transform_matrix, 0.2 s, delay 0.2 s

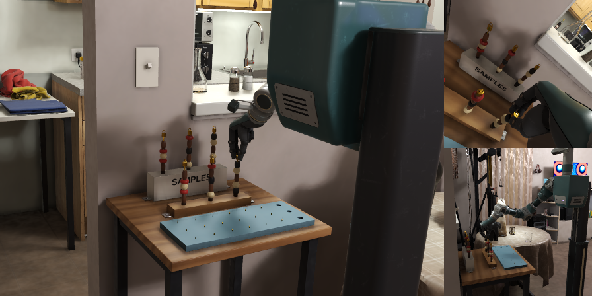R 607 -156 153, 5 0 -100, 100 1 5, 4, tips 15 37 124, 24 55 126, 6 56 125, -10 41 59, -22 40 54. Base. Camera -636 640 574, 83 -49 -26, -50 -86 5
matrix: -0.011 0.999 0.050 0.607 1.000 0.011 0.001 -0.156 0.001 0.050 -0.999 0.153; gripper: 0.004; thumb: 0.015 0.037 0.124; index: 0.024 0.055 0.126; middle: 0.006 0.056 0.125; ring: -0.010 0.041 0.059; little: -0.022 0.040 0.054
base: 0.000 0.000 0.000

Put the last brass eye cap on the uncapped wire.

matrix: -0.010 0.999 0.050 0.607 1.000 0.010 0.002 -0.156 0.001 0.050 -0.999 0.149; gripper: 0.000; thumb: 0.016 0.049 0.120; index: 0.022 0.048 0.123; middle: 0.006 0.052 0.124; ring: -0.011 0.042 0.058; little: -0.022 0.041 0.052
